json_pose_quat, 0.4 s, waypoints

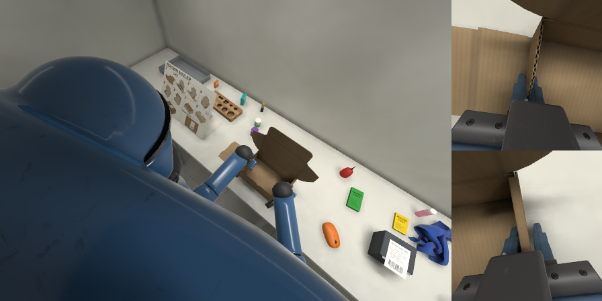R 467 -15 22, 42 -11 -90, -4 -99 10, 24. L 470 221 19, 32 -2 -95, -5 -100 0, 6. Base. Camera 75 41 890, 37 33 -87, 66 -75 0
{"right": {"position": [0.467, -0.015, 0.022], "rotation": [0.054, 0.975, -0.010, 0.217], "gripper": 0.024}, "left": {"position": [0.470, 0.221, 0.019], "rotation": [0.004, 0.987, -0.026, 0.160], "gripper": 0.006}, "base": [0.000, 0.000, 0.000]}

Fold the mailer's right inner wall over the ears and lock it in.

{"right": {"position": [0.465, -0.015, 0.004], "rotation": [0.064, 0.970, -0.009, 0.233], "gripper": 0.033}, "left": {"position": [0.467, 0.221, 0.007], "rotation": [0.005, 0.986, -0.026, 0.164], "gripper": 0.000}}
